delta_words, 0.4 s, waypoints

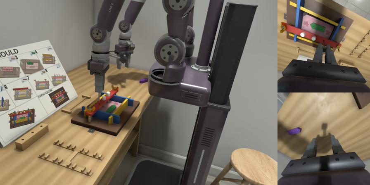R -54 375 1122, 1 100 0, -76 0 -65, 47. L -127 359 765, -1 100 0, -14 0 -99, 14. Base. Camera 494, 4 43 90, 100 -9 0

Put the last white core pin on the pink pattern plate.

R right 0 tipaway 1 L right 1 down 11 tipaway 0 close 13 B500500500
